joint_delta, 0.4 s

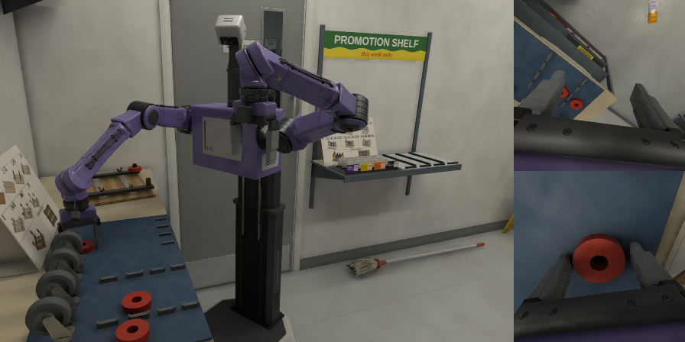R joints 108 -16 -2 51 26 -66 137, 635 -112 21, 0 0 -100, 95 -31 0, 83. L joints 152 68 55 97 58 142 151, 437 392 357, 0 0 -100, 0 100 0, 94. Torso joints 778. Base. Camera 1098 906 550, -77 -58 -27, -61 79 2

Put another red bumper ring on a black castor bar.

R498500500497500498502469
